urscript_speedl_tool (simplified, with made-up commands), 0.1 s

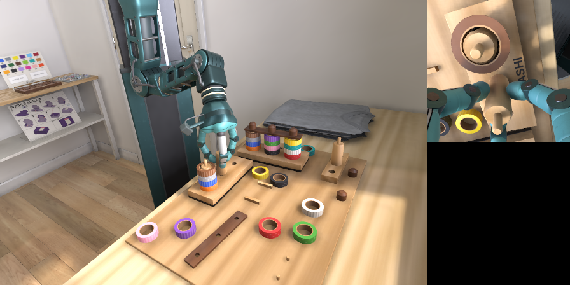R -16 356 604, 0 100 0, -17 0 99, 22, tips 0 -20 151, 16 9 151, -17 10 151. Base. Camera 436, -4 45 89, 100 10 0

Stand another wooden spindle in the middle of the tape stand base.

speedl(in_tool([-0.002, 0.001, 0.022, 0.00, 0.00, 0.00]), a=5)
rq_move(242)
set_thumb([0.000, 0.000, 0.000])
set_index([0.000, 0.000, 0.000])
set_middle([0.000, 0.000, 0.000])
set_base([0.000, 0.000, 0.00])
